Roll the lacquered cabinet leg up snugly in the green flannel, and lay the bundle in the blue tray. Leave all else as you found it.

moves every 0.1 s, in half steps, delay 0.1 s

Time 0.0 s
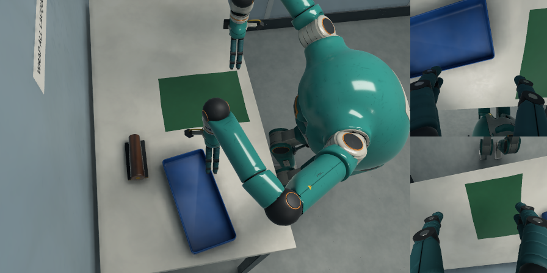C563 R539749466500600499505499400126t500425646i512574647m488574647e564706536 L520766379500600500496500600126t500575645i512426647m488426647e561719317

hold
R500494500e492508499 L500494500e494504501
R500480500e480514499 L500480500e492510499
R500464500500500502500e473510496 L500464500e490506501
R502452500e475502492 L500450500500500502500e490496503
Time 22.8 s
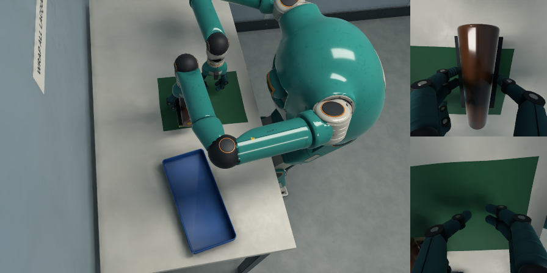C563 R523787453500600500599500513025t500478646i512520647m488520647e509730527 L498780425500600500401500488065t500540645i512458647m488459647e527725356

L441500436
L440500434500498500500
L442498434500498500500
L442498434500498500500
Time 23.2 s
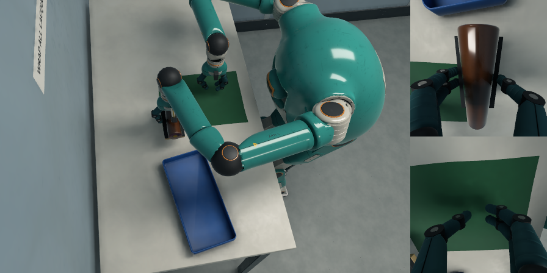C563 R523787453500600500599500513025t500478646i512520647m488520647e509730527 L485780411500600500401500486065t500540645i512458647m488459647e529725351

L441498436500498500500
L440498434500496502500
L442498434
L441498436
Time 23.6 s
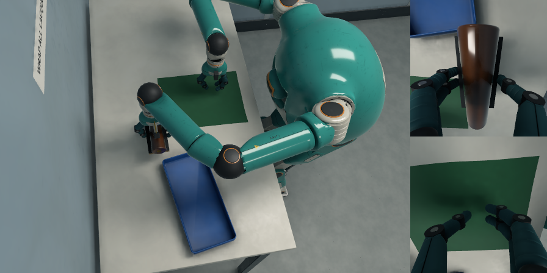C563 R523787453500600500599500513025t500478646i512520647m488520647e509730527 L472780397500600500401500484065t500540645i512458647m488459647e529725349

L441498438500498500500
L443500438
L452514446500498502500
L462528458
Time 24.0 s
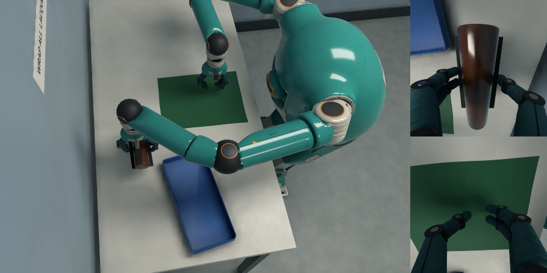C563 R523787453500600500599500513025t500478646i512520647m488520647e509730527 L461780385501600500401501483065t500540645i512458647m488459647e528725352

L479540477
L491542493
L498542500
L500538500
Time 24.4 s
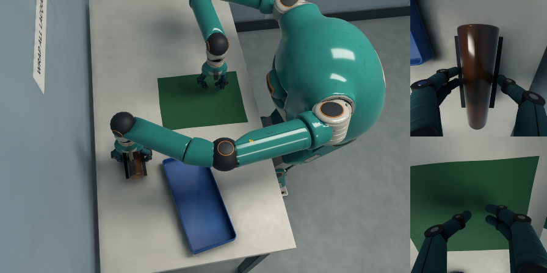C563 R523787453500600500599500513025t500478646i512520647m488520647e509730527 L455789379500600500402500483065t500540645i512458647m488459647e527729356

L500530500
L500518500
L500508500
hold
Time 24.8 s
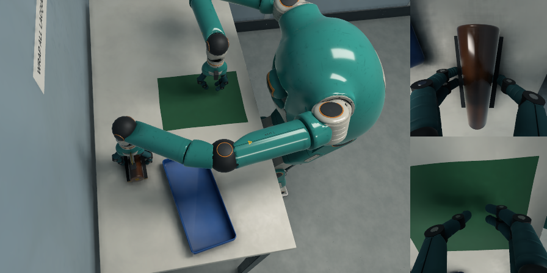C563 R523787453500600500599500513025t500478646i512520647m488520647e509730527 L455794379500600500402500482065t500540645i512458646m488459647e527732356

hold
L502502500
L502500500t500488498i500510499m500509499
L500500500t500496500i500503500m500503500
Lt500501500i500499500m500499500
Lt500502500i500498500m500498500
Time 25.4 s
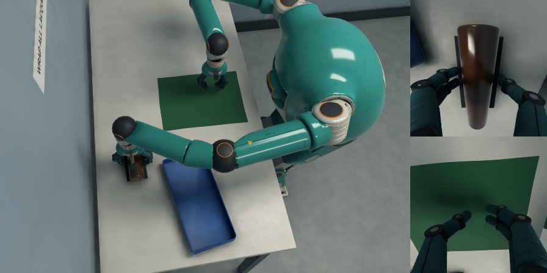C563 R523788453500600500599500513025t500478646i512520647m488520647e509730527 L455794379500600500402500482065t500541645i512458647m488459647e527732356

Lt500503500i500497500m500497500
Lt500504500i500496500m500496500
Lt500505500i500496500m500496500
Li500498500
hold
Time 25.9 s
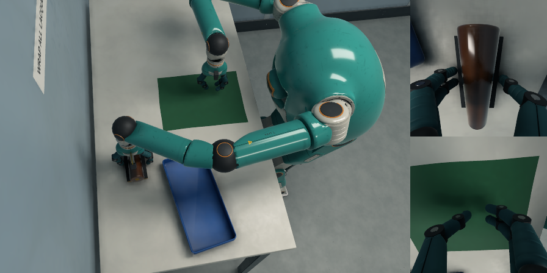C563 R523787453500600500599500513025t500478646i512520647m488520647e509730527 L455794379500600500402500482075t500546645i512454647m488454647e527732356

hold
L500498500
L500490500
L500480500
L500478500
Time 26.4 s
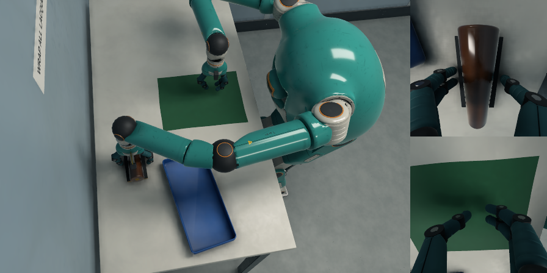C563 R523787453500600500599500513025t500478646i512520647m488520647e509730527 L455794379500600500402500482078t500548645i512453647m488453647e527731356

L500482500
L500488500
hold
hold
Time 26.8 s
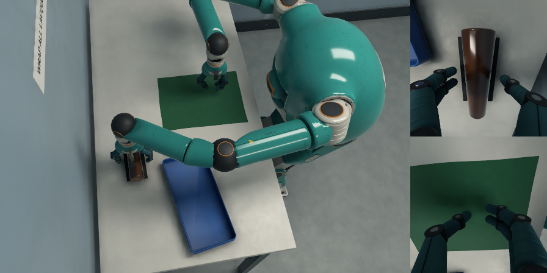C563 R523787453500600500599500513025t500478646i512520647m488520647e509730527 L455790379500600500402500482078t500548645i512453647m488453647e527729356

Lt500495500i500504500m500504500
Lt500487500i500512500m500512500
Lt500488500i500512500m500512500
Lt500489500i500512500m500512500
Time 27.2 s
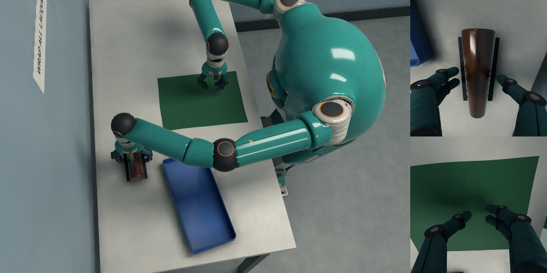C563 R523787453500600500599500513025t500478646i512520647m488520647e509730527 L455790379500600500402500482064t500540646i512460647m488460647e527729356

Lt500488500i500512500m500512500
Lt500497500i500502500m500502500
Lt500490498i500508499m500508499
Lt500484495i500513497m500512497
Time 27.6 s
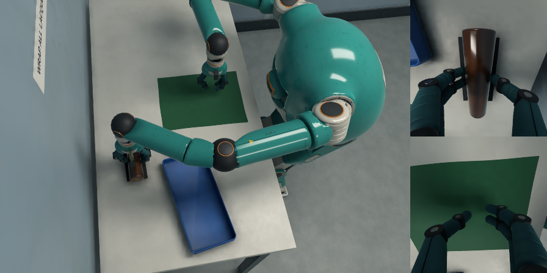C563 R523787453500600500599500513025t500478646i512520647m488520647e509730527 L455790379500600500402500482044t500530646i512469647m488470647e527729356

Lt500478492i500518495m500518495
L500492500t500480493
L500480500i500518496
L500464502t500481494i500517496m500516496
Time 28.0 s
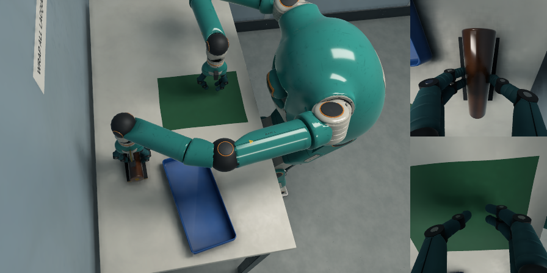C563 R523787453500600500599500513025t500478646i512520647m488520647e509730527 L455789379500600500402500482039t500527644i512471646m488472646e527729356

L500454502
L500446500m500515496
L500448500
L502468500t500482495i500516496
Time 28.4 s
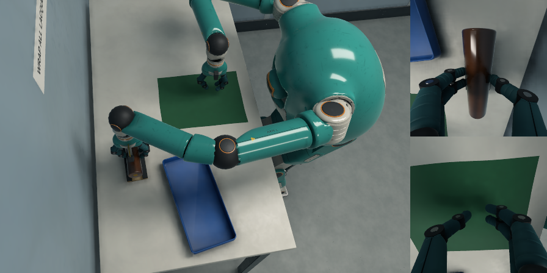C563 R523787453500600500599500513025t500478646i512520647m488520647e509730527 L455779379500600500402500482039t500527645i512471646m488472646e527724356

hold
Lm500514497
Li500515496
B499499500
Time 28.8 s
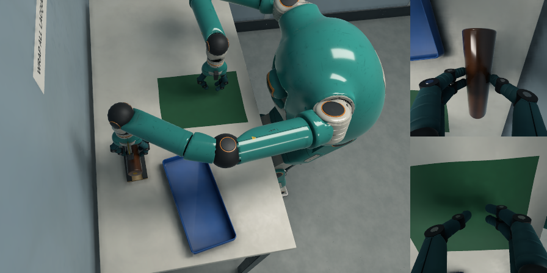C563 R523787453500600500599500513025t500478646i512520647m488520647e509730527 L455776379500600500402500482039t500528645i512471646m488472646e527722356

Lt500483495m500513497 B493495500
B483488501
Lt500484495i500514496 B472479501
Li500514497 B464474501
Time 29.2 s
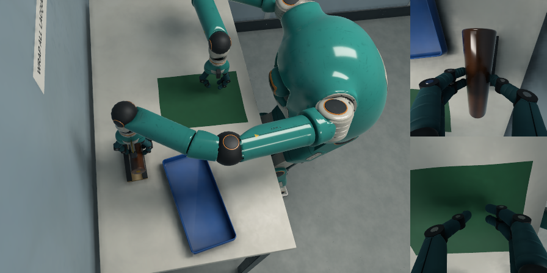C563 R527788457500600500599500514025t500478646i512520647m488520647e512730530 L459777382500600500402500482039t500528645i512471646m488472646e530723359

B461472501
B463473502
B470478502
B481486501
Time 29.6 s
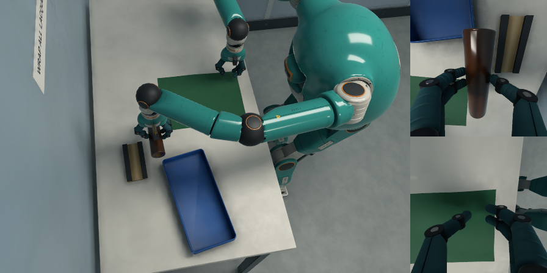C563 R542787471500600500599500514025t500478646i512520647m488520647e526730543 L474776397500600500402500482039t500528645i512471647m488472646e544723372

hold
hold
hold
hold
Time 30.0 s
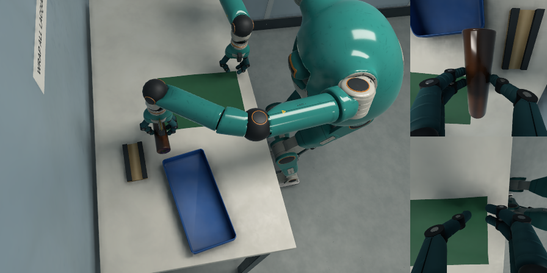C563 R544788474500600500599500514025t500478646i512520647m488520647e530730548 L477777399500600500402500482039t500528645i512471647m488472646e549722376

hold
hold
hold
hold
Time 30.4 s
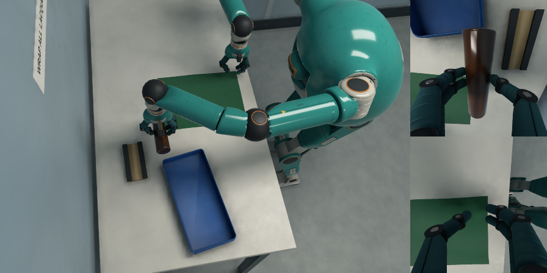C563 R544787474500600500599500514025t500478646i512520647m488520647e530730547 L477776399500600500402500482039t500528645i512471647m488472646e548722376

hold
L505498507
L531500533
L559502562500502500500
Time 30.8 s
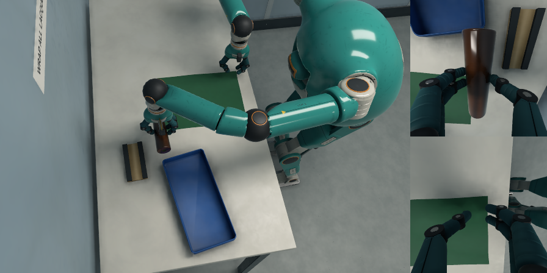C563 R544787474500600500599500514025t500478646i512520647m488520647e530730547 L478776401500600500402500482039t500528645i512471647m488472646e548723376

L572502577
L574502579
L572502579500502498500
L572504579
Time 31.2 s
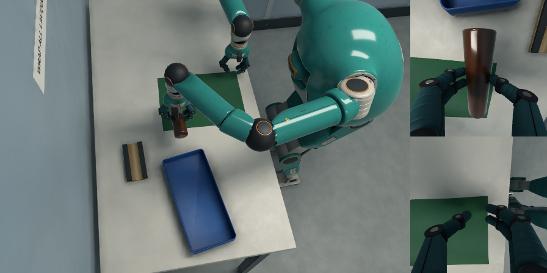C563 R544787474500600500599500514025t500478646i512520647m488520647e530730547 L493777417499600500401499483039t500528645i512471647m488472646e551723369

L572504579500502498500
L572502579
L572504579500502498500
L565508574
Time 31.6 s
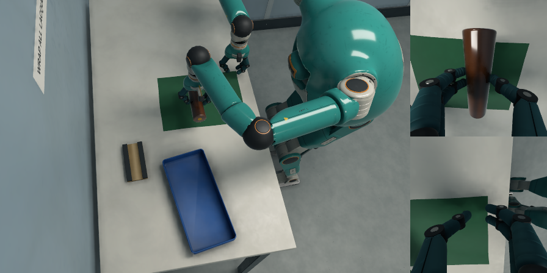C563 R544787474500600500599500514025t500478646i512520647m488520647e530730547 L509778434500600500401499484039t500528645i512471647m488472646e551724371

L553524559
L536538538
L519550519
L505550507502502500500t500485496m500512497
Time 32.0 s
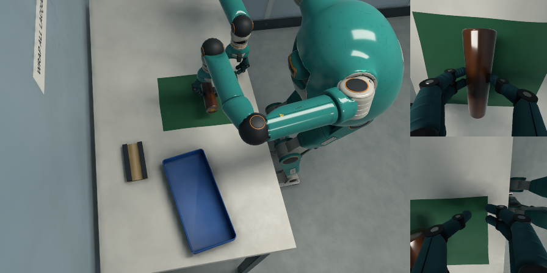C563 R544787474500600500599500514025t500478646i512520647m488520647e530730547 L520784445500600500401500485039t500528645i512471647m488472646e549727376

L500538500
L500526498t500489497i500510498m500509498
Lt500496499i500503499m500503499
L500502500t500501500i500499500m500499500
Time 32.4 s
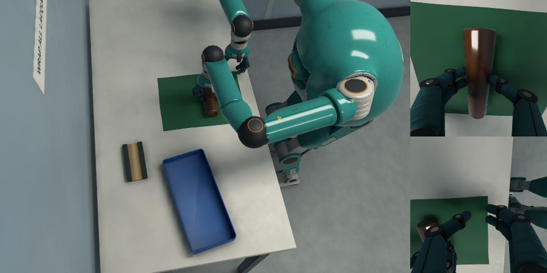C563 R544787474500600500599500514025t500478646i512520647m488520647e530730547 L520792445500600500401500485039t500528645i512471647m488472646e549732376

Lt500502500i500498500m500498500
Lt500503500i500497500m500497500
L500500500t500504500i500496500m500496500
Lt500509500i500491500m500491500
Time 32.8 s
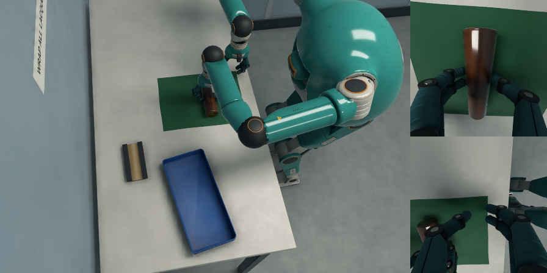C563 R544787474500600500599500514025t500478646i512520647m488520647e530730547 L520792445500600500401500485045t500531645i512468647m488470646e549732376

L500496500i500493500
L500478500
R498500500 L500456500
L502446498
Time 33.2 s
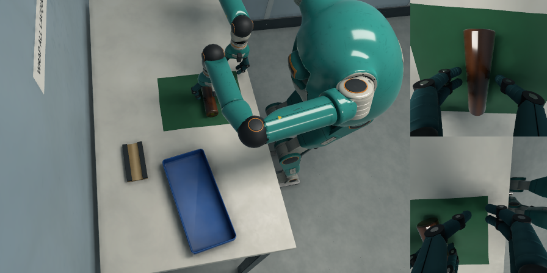C563 R544787474500600500599500514025t500478646i512520647m488520647e530730547 L520789445500600500401500485060t500539645i512461647m488462646e549731376

R498500502 L507446497t500497500i500503500m500503500
R496500501 L523460485t500488500i500512500m500512500
L541478472
L555494464t500488500i500512500m500512500
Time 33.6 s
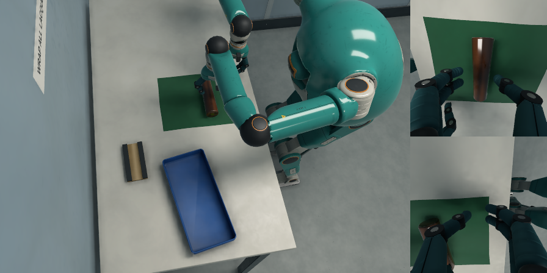C563 R543787474500600500599500514025t500478646i512520647m488520647e530730548 L524779443500600500401500485048t500533645i512467647m488467647e549726374

R498498500 L559504463t500498500i500501500m500501500
L556512465t500492499i500506499m500506499
R496500499 L552518468t500496500i500505500m500505500
L550522470t500496500i500505500m500505500e522502465
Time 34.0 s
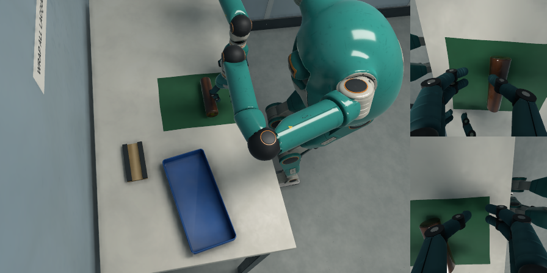C563 R543787474500600500599500514025t500478646i512520647m488520647e530730548 L536780435499600500401499485032t500524645i512475646m488475646e554726363

R498500500 L548526469t500500501i500501500m500501500
L548528469t500492498i500506499m500505499
R498498502 L545528471t500499500i500502500m500502500
R498500500 L530518481t500495498i500504499m500504499
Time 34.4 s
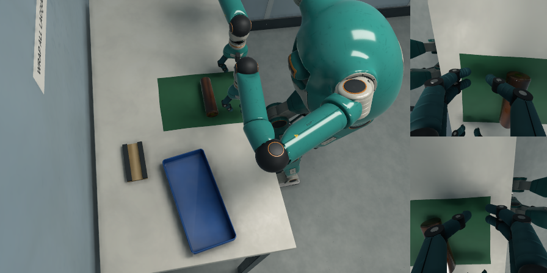C563 R542787474500600500599500514025t500478646i512520647m488520647e530730548 L546786429500600500401500485022t500519645i512480646m488480646e560727355

Lt500503501i500499501m500500501
hold
hold
R500516500 L504514499
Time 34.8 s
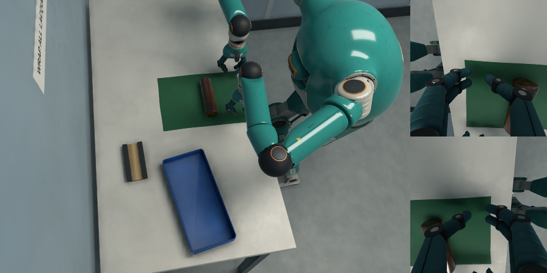C563 R542787474500600500599500514025t500478646i512520647m488520647e530730548 L549787427500600501401500485023t500520645i512480647m488480647e562728352

R500530498 L509530497
R500532498 L508532499
R500526500 L506526499
R500520500 L502520498
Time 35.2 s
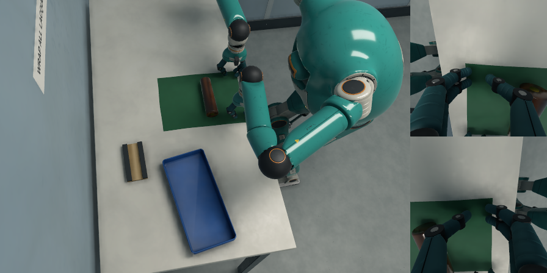C563 R542793474500600500599500514025t500478646i512520647m488520647e530733548 L550793427500600500401500486024t500521645i512479647m488480647e562731352

R500514500 L500516498
R500508500 L500508500
hold
Rt500501500 Lm500499500
hold
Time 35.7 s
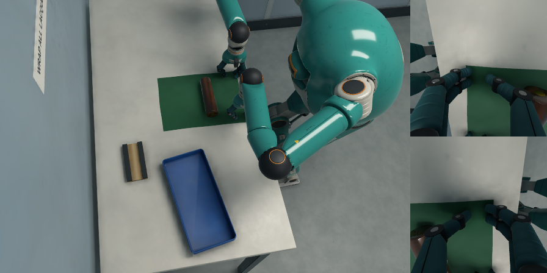C563 R542795474500600500599500514024t500478646i512520647m488520646e530735548 L551795426500600501401500486024t500521645i512480647m488481647e562733352

Rt500505500i500496500m500497500 Lt500496500i500504500m500504500
Rt500505500i500495500m500496500 Li500505500
Rt500505500m500496500 Lt500496500m500505500
Rt500505500i500495500m500496500 Lt500496500i500504500m500504500
Rt500505500i500496500m500496500 L500506498498500500500t500496500i500504500m500504500
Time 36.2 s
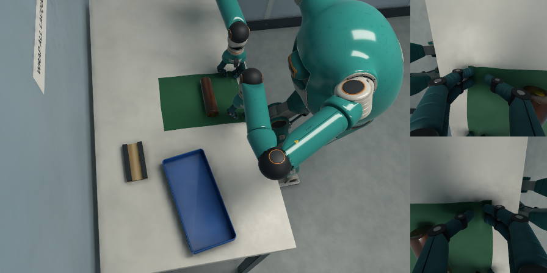C563 R542795473499600500599501514016t500483645i512516646m488516646e530735548 L551795427500600501401500485016t500518645i512484646m488484646e562733352

Rt500505500i500496500m500496500 Lt500496500i500504500m500504500
Rt500505500i500496500m500496500 Lt500496501i500504501m500504501
Rt500504500i500496500m500496500 Lt500496501i500504501m500504501
Rt500504500i500496500 Lt500496500i500504500m500504500
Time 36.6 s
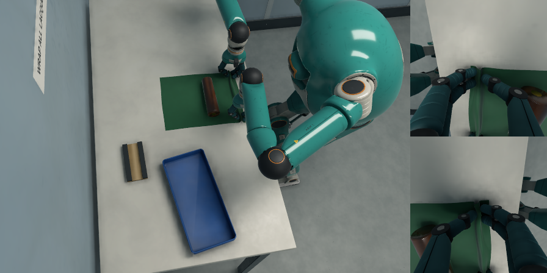C563 R542795473499600500599501514007t500488645i512511646m488512646e530735548 L551795426500600500401500486008t500514645i512488646m488489646e562733352

Rt500504500i500496500m500496500 Lt500495500i500505500m500505500
Rt500504500i500496500 Lt500495500i500505500m500505500
Rt500504500i500496500m500496500 Li500504500m500504500
Rt500499500i500495500m500495500 Lt500500501i500505500m500505500
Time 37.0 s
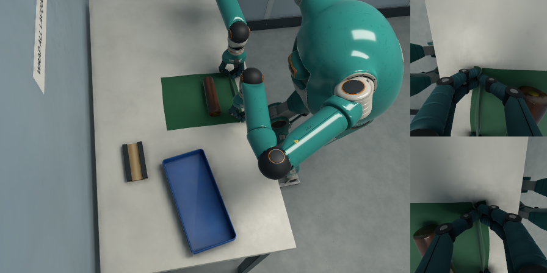C563 R542795473499600500599501514000t500492646i512507646m488509646e530735548 L551795427499600500401499486000t500508645i512494646m488494646e562733352

Rt500499500i500495500 Lt500499499i500501499m500501499
Rt500502499i500499499m500499499 Lt500494497i500504498m500505498
Rt500507497i500497498m500497498 Lt500489495i500507496m500507496
Rt500511496i500494497m500494497 Lt500488495i500509496m500509496
Rt500513494i500492496m500491496 Lt500488495
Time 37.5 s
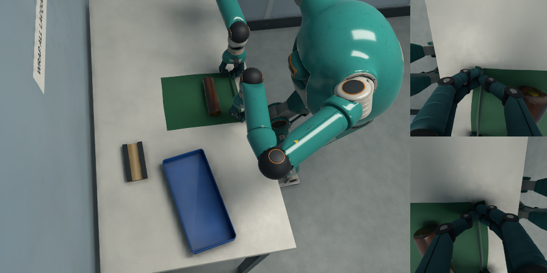C563 R542795473499600500599501514000t500492645i512505647m488508646e530735548 L551795427499600500401499486000t500507645i512496646m488496646e562733352

Rt500512495
R500500502m500492497 L500500498
R500494502 L500494498
R498486502 L496486499
R496480499 L494480499
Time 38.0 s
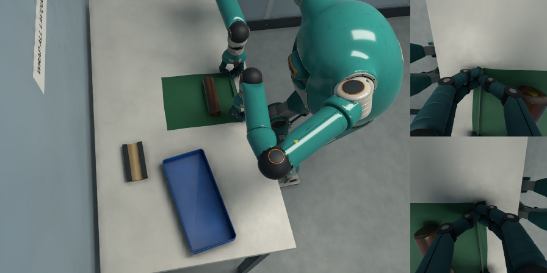C563 R542794473500600500599500514000t500494645i512504646m488506645e530735548 L551794426500600500401500486000t500507645i512496646m488495646e562733352

R490474498 L490474496
R486472500 L487472496
R490482500 L490482498
hold
